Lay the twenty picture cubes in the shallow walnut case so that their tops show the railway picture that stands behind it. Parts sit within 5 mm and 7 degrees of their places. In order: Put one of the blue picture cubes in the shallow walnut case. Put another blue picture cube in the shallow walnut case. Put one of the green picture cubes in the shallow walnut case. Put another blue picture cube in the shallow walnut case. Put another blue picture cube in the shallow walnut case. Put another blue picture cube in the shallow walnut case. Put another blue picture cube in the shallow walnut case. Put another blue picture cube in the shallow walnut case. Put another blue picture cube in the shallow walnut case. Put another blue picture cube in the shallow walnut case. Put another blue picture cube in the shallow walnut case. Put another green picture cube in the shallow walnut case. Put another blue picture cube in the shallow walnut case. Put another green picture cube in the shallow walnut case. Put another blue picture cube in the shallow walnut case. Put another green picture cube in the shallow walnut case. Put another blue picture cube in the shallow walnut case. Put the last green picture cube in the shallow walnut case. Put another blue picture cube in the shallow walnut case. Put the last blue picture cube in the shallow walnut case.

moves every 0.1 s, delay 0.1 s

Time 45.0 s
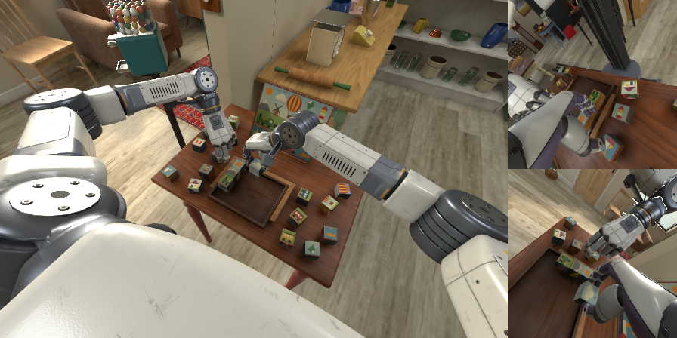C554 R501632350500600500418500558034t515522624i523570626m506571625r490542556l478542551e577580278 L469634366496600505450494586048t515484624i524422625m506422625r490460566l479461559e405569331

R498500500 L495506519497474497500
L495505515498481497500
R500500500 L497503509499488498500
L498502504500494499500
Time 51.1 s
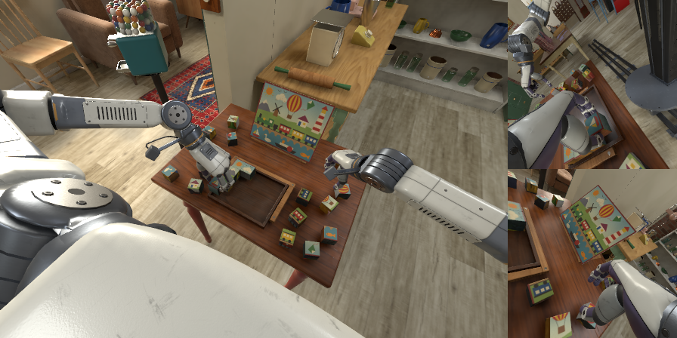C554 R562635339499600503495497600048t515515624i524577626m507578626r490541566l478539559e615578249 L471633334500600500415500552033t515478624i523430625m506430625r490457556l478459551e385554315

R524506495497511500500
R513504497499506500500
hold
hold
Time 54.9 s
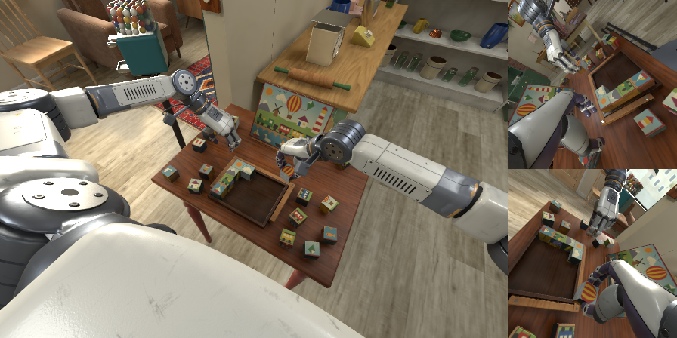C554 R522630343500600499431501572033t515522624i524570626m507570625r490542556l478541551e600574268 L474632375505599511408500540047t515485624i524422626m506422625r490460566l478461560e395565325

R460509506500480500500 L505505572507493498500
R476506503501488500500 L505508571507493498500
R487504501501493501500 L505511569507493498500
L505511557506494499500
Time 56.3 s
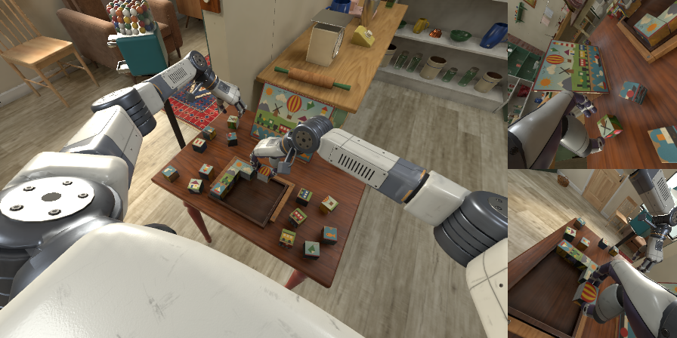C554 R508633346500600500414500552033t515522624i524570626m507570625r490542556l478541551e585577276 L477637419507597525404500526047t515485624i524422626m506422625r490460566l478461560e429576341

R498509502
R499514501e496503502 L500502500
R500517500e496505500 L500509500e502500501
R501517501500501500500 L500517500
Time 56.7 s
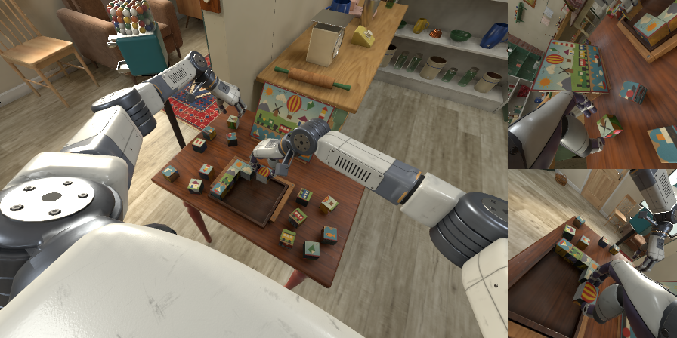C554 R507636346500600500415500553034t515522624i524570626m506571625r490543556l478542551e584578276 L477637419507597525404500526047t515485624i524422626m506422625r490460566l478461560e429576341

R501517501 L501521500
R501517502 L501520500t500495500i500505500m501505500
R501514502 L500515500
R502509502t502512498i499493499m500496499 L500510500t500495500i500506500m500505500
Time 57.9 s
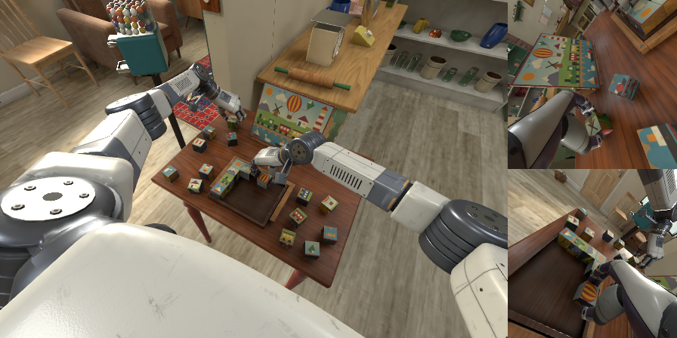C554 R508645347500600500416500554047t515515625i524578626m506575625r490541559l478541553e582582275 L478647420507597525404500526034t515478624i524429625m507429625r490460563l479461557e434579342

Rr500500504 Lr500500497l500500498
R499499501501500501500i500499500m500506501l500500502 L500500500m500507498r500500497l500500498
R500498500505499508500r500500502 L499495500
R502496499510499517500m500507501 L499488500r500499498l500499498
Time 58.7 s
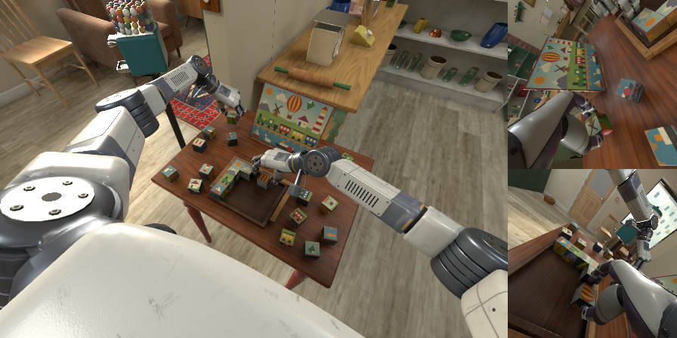C554 R508643347476596515419472551050t515516625i524578626m506583626r490540566l478540558e589592265 L478639419507597525404500527033t515478624i523430626m506430625r490460558l479460553e429576341

R484500510 L502490467500523500500
R485500510e487497510 L503490458499530500500r499498499
R489500507e491497508 L504490451499534500500
R494499504l501500501e495497505 L505490449499535500500e484494495
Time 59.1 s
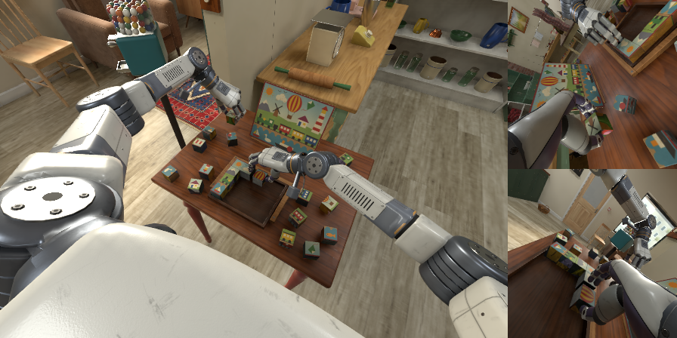C554 R503643350470594519421465550048t515516625i524578626m506578626r490540566l478540559e586595265 L479633408513596523414499550033t515478624i523430626m506430625r490458556l478459551e423574339

R498496501 L505493448499535500500
R501490500 L505495449499535500500
R501484499497500495500 L505497449499535500500
R501480498494499491500 L505498450499535500500
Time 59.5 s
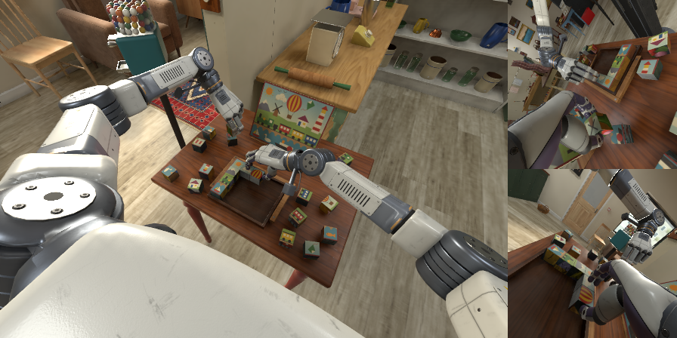C554 R502641351470594519421465550047t515516625i524578626m506578626r490540566l479540560e585594267 L481629389521597515444499583033t515478624i523430626m506430625r490457556l478459551e417572338

R504483494495494491500 L505500450499535500500
R509489487497488494500 L505501450499535500500
R515492478498479496500 L506504450499535500500e501501500
R518491471498472497500 L507505450499535500500e503501501
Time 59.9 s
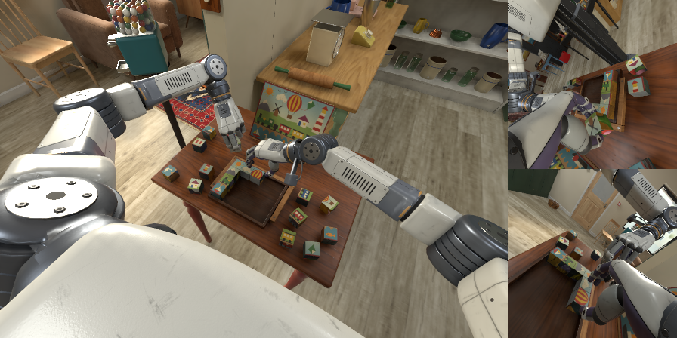C554 R504635348479597512414476546047t515516625i524578626m506578626r490540566l479540560e587587270 L483629369526597504487499599033t515478624i523430626m506430625r490457556l478459551e415573336

R520491467498467496500 L507507450499535501500
R520493466499466496500 L507508452499533501500
R519494466499466496500 L506508459499528500500
R520496466499466496500e503491503 L504506469499521500500
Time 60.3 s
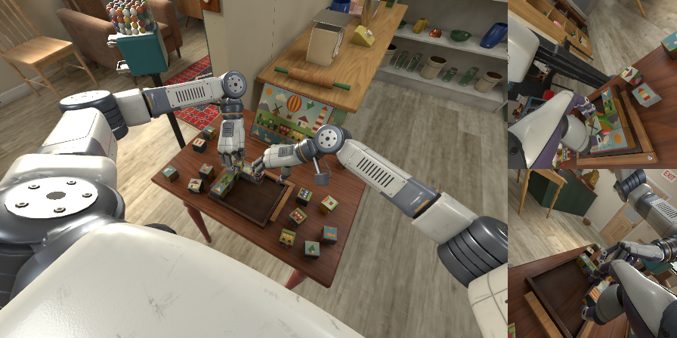C554 R511632336481598502402481510047t515516625i524578626m506578626r490540566l479540560e590585269 L485631350524597492532499595033t515478624i523430626m506430625r490457556l478459551e416574337

R520497466500467496500e504490503 L502504481500513500500
R520499466500467496500e504490503 L501502490500507500500
R520500466501467496500
R520501465501466496500 L500500499499501500500
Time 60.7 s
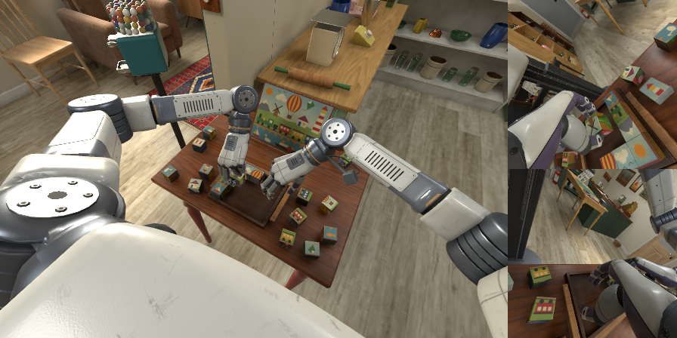C554 R518631323487599496406486468047t515516625i524578626m506578626r490540566l479540560e592582270 L486633341522597488551499586033t515478624i523430626m506430625r490457556l478459551e418576337

R520503465502466496500 L500500500
R520505464502466496500
R520506465502466496500e506494498
R520507465502467497500e508493497
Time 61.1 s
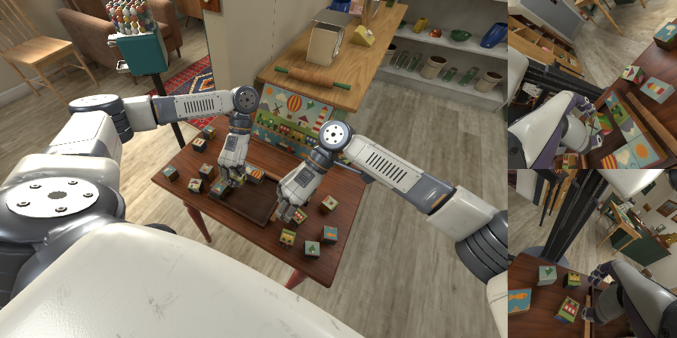C554 R526632309494600495429492430047t515516625i524578626m506578626r490540566l479540560e594580269 L486633341522597487552500586033t515478624i523430626m506430625r490457556l478459551e418576337

R520509465503467497500
R520511465503467498500
R517509470503472499500
R513507477502479499500
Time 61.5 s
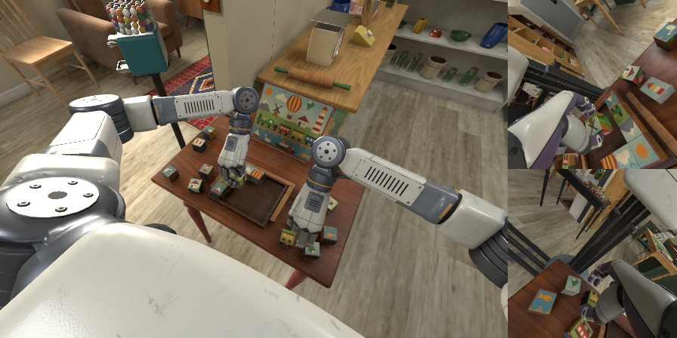C554 R534635296499600498465498406047t515516625i524578626m506578626r490540566l479540560e597579268 L486633341522597486552500586033t515478624i523430626m506430625r490457556l478459551e418576337

R507504486501488499500
R504503493500494499500
R502501498500497500500
hold
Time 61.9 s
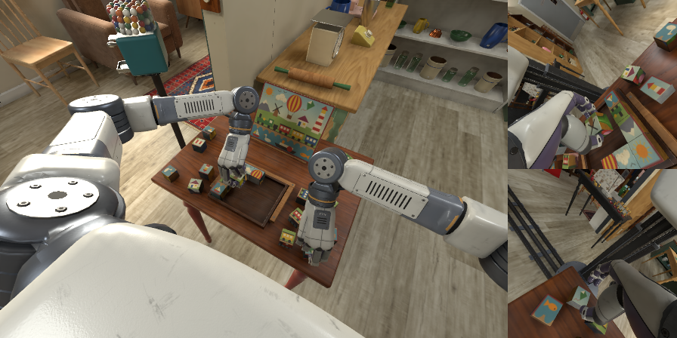C554 R537637290500600500484500401047t515516625i524578626m506578626r490540566l479540560e599579266 L486633341522597487552500586033t515478624i523430626m506430625r490457556l478459551e418576337

R500500500
hold
hold
R499508500 L500508500
R499516500 L500517499500499500500
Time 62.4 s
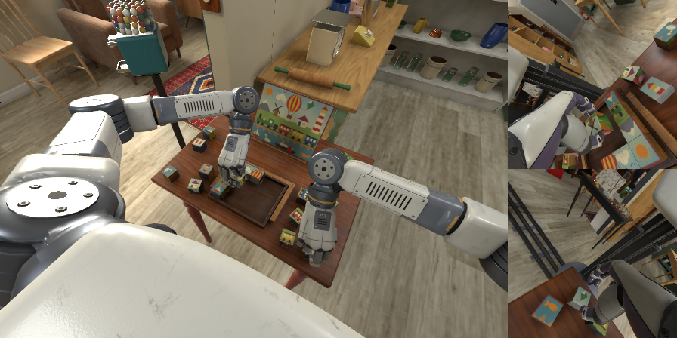C554 R538637290500600500486500401047t515516625i524578626m506578626r490540566l479540560e599579266 L486633341522597487552500586033t515478624i523430626m506430625r490457556l478459551e418576337

R500521500 L499521499
R500520500t500505500i500493500m500494500 L498519501
R500515500 L497518502
R500510499t500505500i500493500m500494500e498501501 L497517502
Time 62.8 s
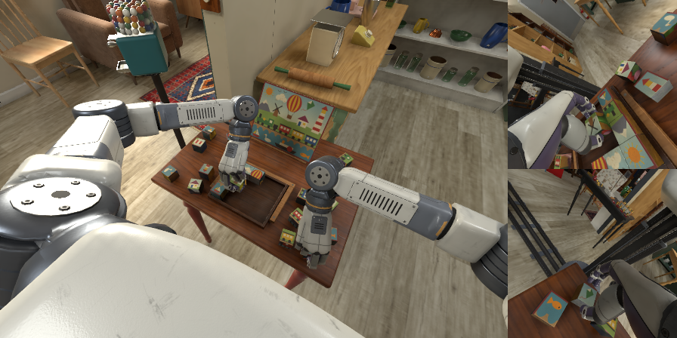C554 R538644290500600500486500401041t515518625i524574626m506575626r490540566l479540560e598582265 L485641341522597487551500586033t515478624i523430626m506430625r490457556l478459551e419578336

R500505499t500504500m500495500 L497514501
R500503500t500502499i500497499m500499499 L498509501t500489498i500506499m500504499
Rt500507499i499495499m500497499r500500499l500500499 Lt500496500i500502500m500502500
Rt501513497i499493498m500495498r500500497l500500497 L500502501t500501500i500499500m500499500
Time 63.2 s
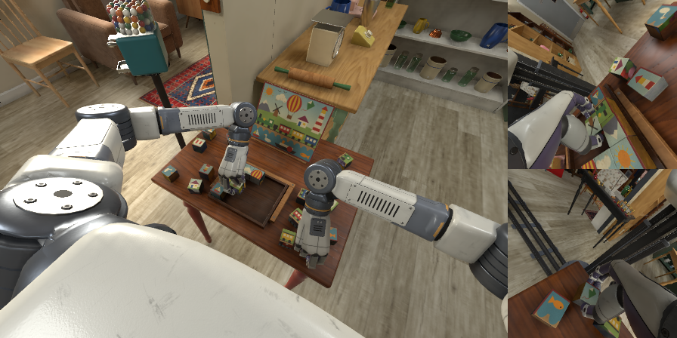C554 R538646290500600500486500401036t515520624i524570626m506571625r490540566l479540560e598582265 L485645341522597487551500586034t514478624i524430626m506429625r490457556l478459551e419580336

Rt501514497i499492498m500494498 Lt500503500i500497500m500497500
Rt501515497i499491498m500493498r500500497l501500497 Lt500505500i500495500m500495500
Rr500500497 Lt501506500i500492500m500493500r500502504l500500503
R500500500l501501498 Lt501503500i500492499m500496500r500501504l500501503
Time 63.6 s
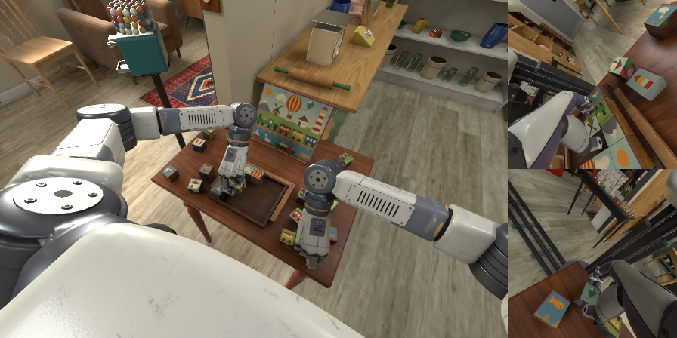C554 R538647290500600500486500401034t515521624i524569625m506570625r490540562l479540556e598582265 L485646341522597487551500586042t514483625i524426626m506425625r490457556l478459551e419580336

Rr500500497l500500498 Lr500502507l501502506
R500499500 Li500499499l500501503
R500495500r500501497l500500498 Li500502500r500500504l500500503
R500488500 L499499500502500499500r500500502l500500502
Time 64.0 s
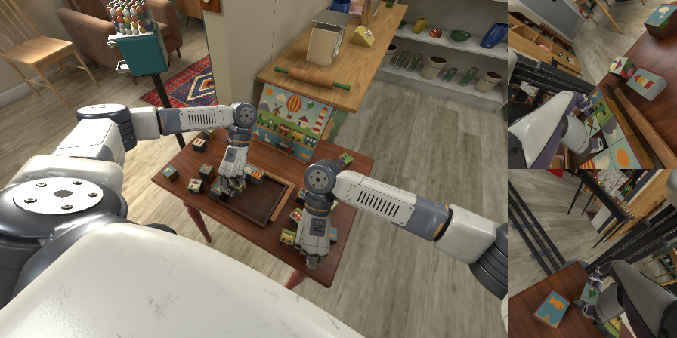C554 R538646290500600500486500401034t515521624i524569625m506570625r490540559l479540554e598582265 L485646341522597487551500586049t515485624i524420625m506422625r490460563l478460556e419580336

R500474500 L498497498509497495500r500500502
R500465501500501500500r500501498l500501498 L496496497517495490500i500501500
R498470504500506500500 L495494497522493487500r500500501l501500501
R495484507500513500500 L496494499521494487500r500500501
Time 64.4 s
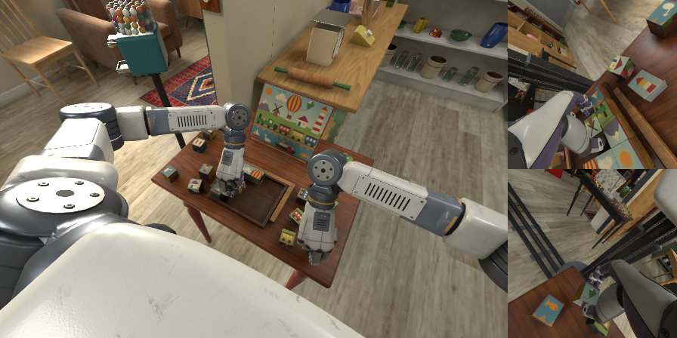C554 R538637290500600500485500401034t515521624i524569625m506570625r490541557l478541552e599579266 L484645341530595502547484587047t515485624i523422625m506422625r490460565l478460558e413578334

R493493513500523500500r500502499l500501500 L501496505514496491500
R492495517500531500500e506501495 L506498512506498496500
R492494519500535500500e508500493 L509500516e508500506
R491493520500536500500 L509500515
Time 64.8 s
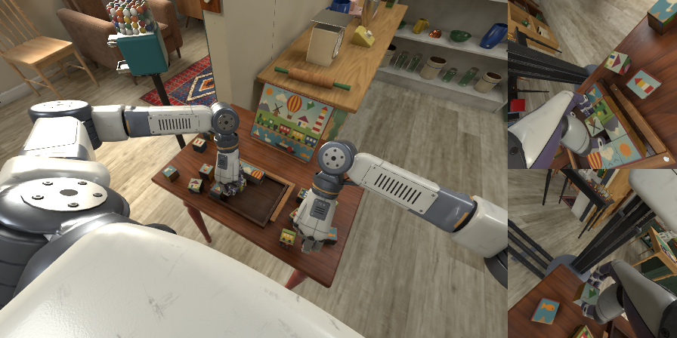C554 R535633295500600500455500411034t515521624i524569625m506570625r490543556l478542551e601578265 L485643344539590519539465585048t515485624i523422625m506422625r490460566l479460559e405574330

R491494519500535500500 L506500511i501501501
R490494518500535500500 L504499506
R491495518501535500500 L501496503
R490495519501535501500e510501490 L499491500
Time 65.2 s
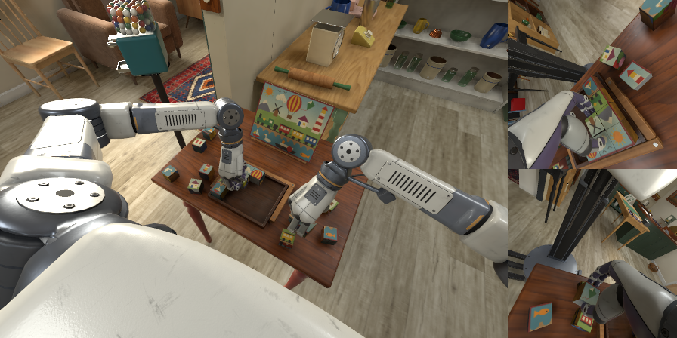C554 R532631302501600499419500441033t515521624i524569625m506570625r490543556l478542551e604579262 L488643348539590518539466585047t515485624i524422626m506422625r490460566l479460559e408574332

R491496519501536501500e510500490 L499484499495502503500
R491496519500536500500e509499491 L498480499491503506500t500499500i500502499m500501500
R491497519500536500500e507500492 L492481502491502508500t500498500i500501499
R491498519501535500500e506499494 L482487506494500509500m500501500
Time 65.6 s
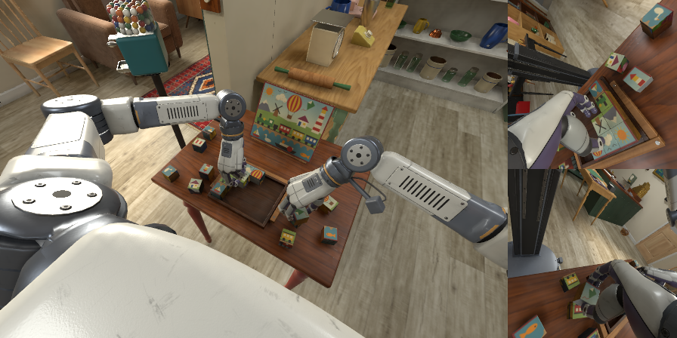C554 R528629309501600499401500484033t515521624i524569625m506570625r490543556l478542551e607579259 L487637348535593511543474586046t515484625i524424625m506423625r490460566l479460559e410573333

R490498518501535500500 L468491510496498512500m500501500
R489498518501535500500 L458494513496496515500
R490498519501536500500 L453499515495495517500
R491500519501536500500 L454504516495495517500
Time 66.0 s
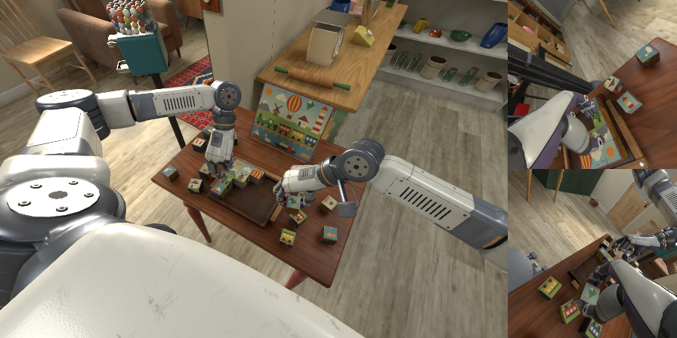C554 R524628316501600499405501530033t515521624i524569625m506570625r490543556l478542551e608579257 L474634351519598506543486589044t515483625i524424625m506424625r490460566l479460559e409571334

R491500519500536500500 L461508513495496514500
R490501518500535500500 L471509509496497510500
R490501518500535500500 L483507505498498506500
R490501518501536500500 L491504503499499504500
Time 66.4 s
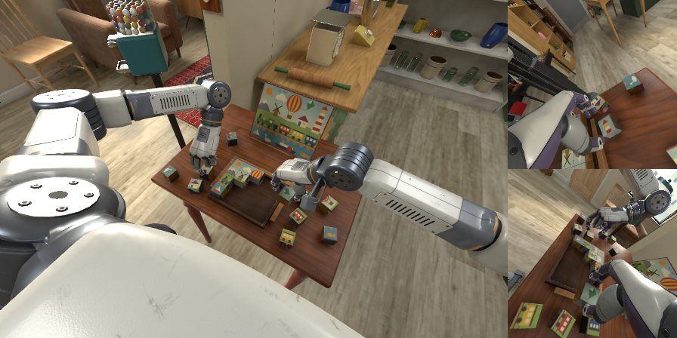C554 R521628324500600499428501570033t515521624i524569625m506570625r490543556l478542551e606580259 L459636355503600500540499592044t515483625i524424625m506424625r490460566l479460559e408570333

R490502518501536500500 L497502501
R490502519500536500500t502515497
R490503519500536500500
R490504519500536499500
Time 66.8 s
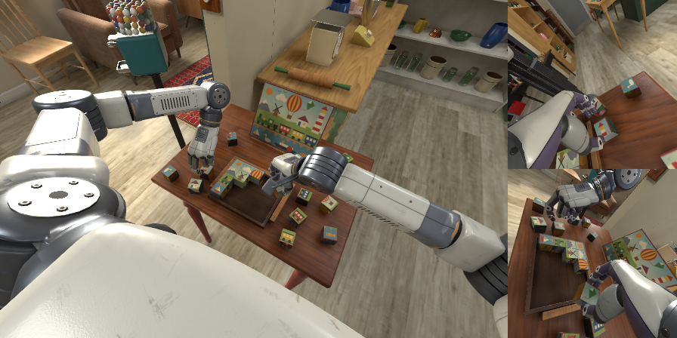C554 R518629330500600500462500593033t515521624i524569625m506570625r490543556l478542551e598586263 L458637356500600500540500592044t515483625i524424625m506424625r490460566l479460559e408571333

R491505518500536499500e462510518
R490505518500536499500e462500522
R490505518500536499500e461494524
R491506518500535499500e459496521
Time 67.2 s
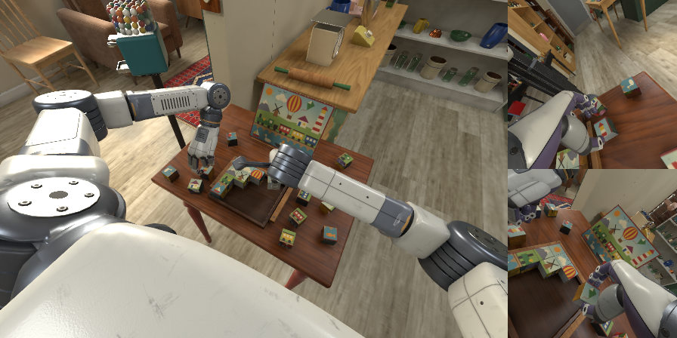C554 R513631338499600500514500599033t516521624i524569625m506570625r490543556l478542551e584590270 L458637356500600500540500592044t515483625i524424625m506424625r490460566l479460559e408571333

R492505515500529499500e462500515
R494504511500522499500e469502509
R497502507500514499500e480501506
R499501504500508500500
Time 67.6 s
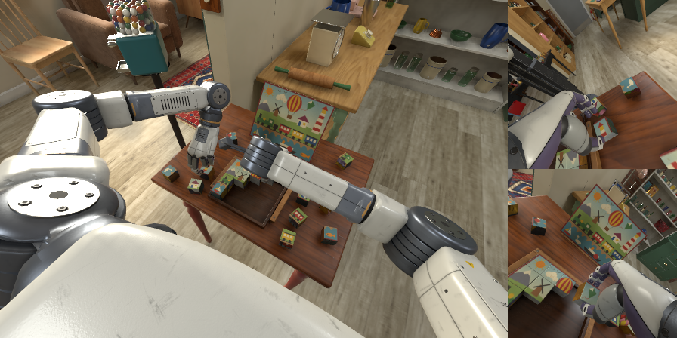C554 R511632343500600500546500589033t516521624i524569625m506570625r490543556l478542551e570590276 L458637356500600500540500592044t515483625i524424625m506424625r490460566l479460559e408571333

hold
hold
hold
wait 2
R499508501500501500500 L500507500
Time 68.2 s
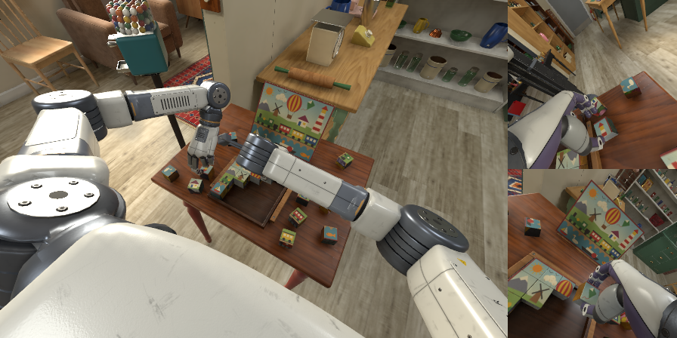C554 R511632344500600500552500585033t516521624i524569625m506570625r490543556l478542551e568590277 L458637356500600500540500592044t515483625i524424625m506424625r490460566l479460559e408570333

R499516501500502500500 L500513500500501500500
R498521502 L500519500
R498519502 L500519501t500495500i500505500m500505500
R498517503 L500515500
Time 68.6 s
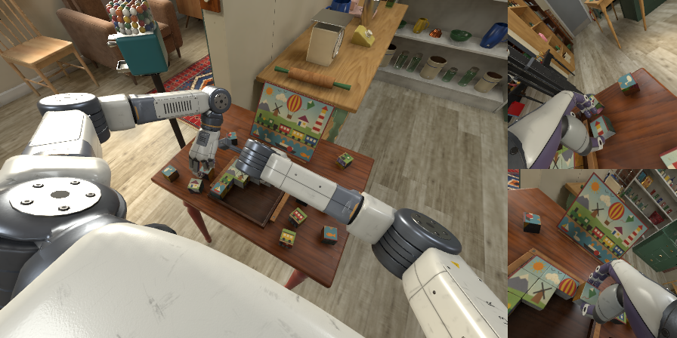C554 R510638344500600500554500584033t516521624i524569625m506570625r490543556l478542551e566592276 L458642356500600500540500592044t515483625i524424625m506424625r490460566l479460559e409572333

R498517503 L500510500t500495500m500505500
R499514503 L501505500t500495500i500504500m500504500
R500509504t501511498i500494499m499496499 Lt500495499i499501500m500502499
R500504503t500504500i500498500m500499500 Lt500490498i499504499m500504498r500500497l500500498
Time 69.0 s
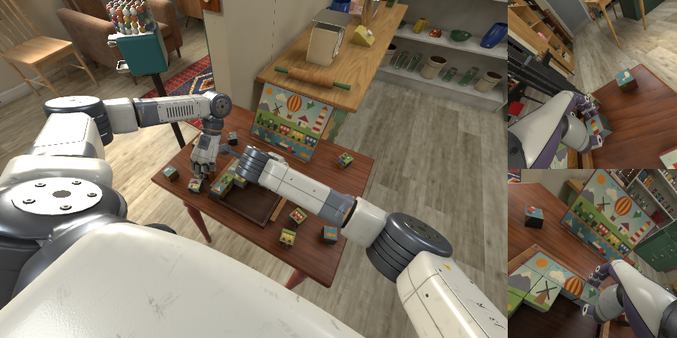C554 R510644346500600500553500585034t515521624i524569625m506570625r490543556l478542551e564594275 L458645356500600500540500591035t515479625i524429625m506429626r490460566l479460559e410574333

R500502502t500499500i500501500m500501500 L500501500t501486497i499506499m500506498
Rt500497500i500503500m500503500 Lr500500497l501500497
Rt500495500i500505500m500505500 Lt501486497i499507499m500508498r500500497
Rt500495500i500508500m500506500r500498504l501498502 Ll501499498
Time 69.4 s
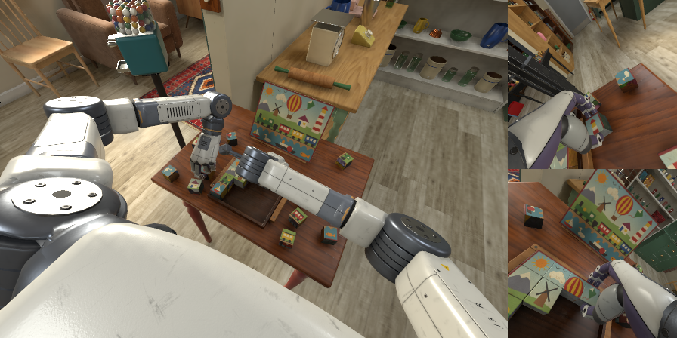C554 R510645346500600500553500585039t515519624i524572626m506572625r490543556l478542551e564594275 L458645356500600500540500591034t515477624i524429625m507429625r490460563l479460556e410574333

Rt500498500i500505500l500499503 Lr500500497l500500498
Rr500498507l501498505
Rr500500504 L500500500m499507498r500499497l500500498
Rr500500502l500500502 L500495500
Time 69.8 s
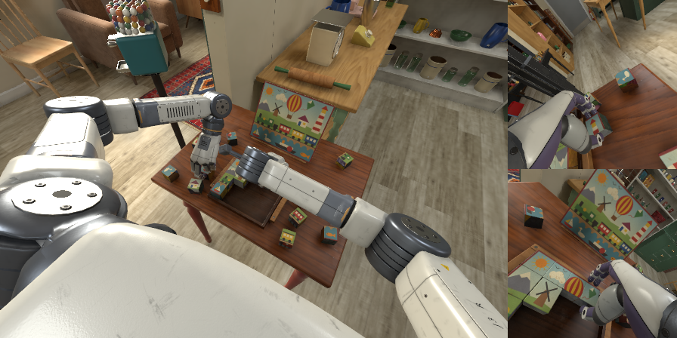C554 R510645346500600500553500585047t515516624i524578626m506577625r490541562l479540555e564594275 L458645356500600500540500591033t515478624i523429625m507429625r490460560l479460554e410574333

R500499500r500500502l500500502 L500488500
R500494500r500499503 L500474500r500499498l500499498e495487501
R500488500r500500502l500500502 L501465500500499500500
R500481500r500500502e503490505 L504470499500494500500
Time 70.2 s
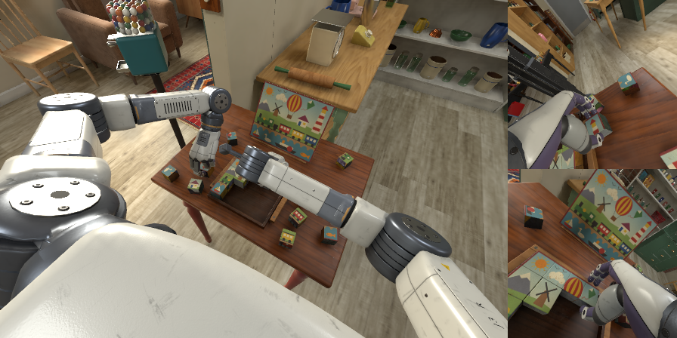C554 R510643346500600500553500585047t515516624i524578626m506578625r491540565l478540558e564594275 L458639356500600500540500591033t515477624i523429625m506429625r490459557l478459552e409572333

R502477499500499500500l500500501 L509484497500486500500t500486497r499499499l500499499
R508479497501494501500l501499501 L516492495500477500500
R516486493501488502500 L521494495500470500500
R528490488501479504500 L524492494500466500500
